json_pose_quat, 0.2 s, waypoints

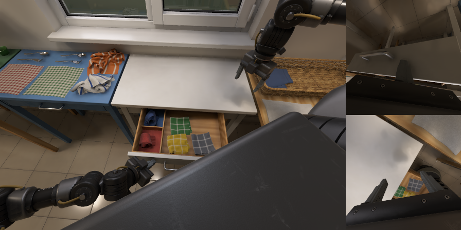R 380 -520 963, 0 0 -100, -98 -18 0, 89. L 301 -18 745, 27 -63 -73, 92 40 0, 0. Base. Head -26 57. Camera 113 -31 1404, 49 -24 -84, -44 -90 0
{"right": {"position": [0.380, -0.520, 0.963], "rotation": [0.001, 0.767, -0.642, 0.001], "gripper": 0.089}, "left": {"position": [0.301, -0.018, 0.745], "rotation": [0.306, 0.511, 0.777, -0.204], "gripper": 0.000}, "base": [0.000, 0.000, 0.000], "head": [-0.451, 0.999]}

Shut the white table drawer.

{"left": {"position": [0.311, -0.024, 0.743], "rotation": [0.315, 0.499, 0.781, -0.202]}}
